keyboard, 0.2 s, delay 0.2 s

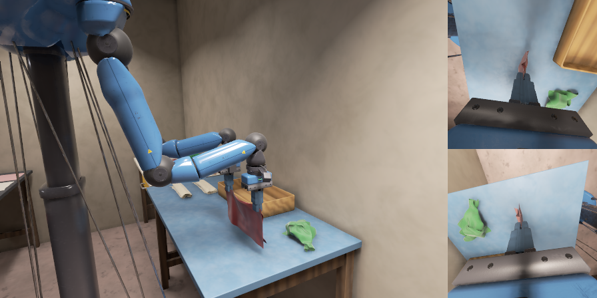R 102 353 824, 0 100 0, -91 0 -41, 2. L 8 352 1040, 0 100 0, 91 0 42, 2. Base. Camera 541, -1 17 99, 100 4 0

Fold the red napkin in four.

L> z3
